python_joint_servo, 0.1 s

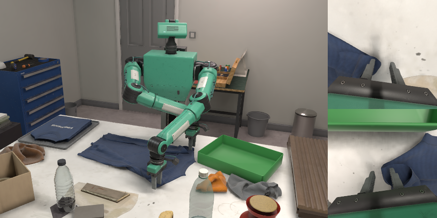R joints 82 -15 -112 92 -98 70 34, 355 204 831, -1 0 -100, 97 -26 -1, 39. L joints 80 2 -108 31 -79 72 -76, 788 92 831, 0 -1 -100, 97 -26 0, 39. Torso joints 669. Base. Camera 2000 385 1687, -91 -20 -35, -22 98 2
right.servo_j([1.436, -0.255, -1.961, 1.598, -1.712, 1.220, 0.592])
right.gripper.move(0.039)
left.servo_j([1.396, 0.034, -1.883, 0.537, -1.382, 1.250, -1.331])
left.gripper.move(0.039)
torso.move(0.669)
base.move(0.000, 0.000, 0.000)

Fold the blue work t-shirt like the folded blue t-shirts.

right.servo_j([1.448, -0.258, -1.950, 1.615, -1.706, 1.230, 0.607])
left.servo_j([1.401, 0.018, -1.878, 0.505, -1.377, 1.264, -1.347])
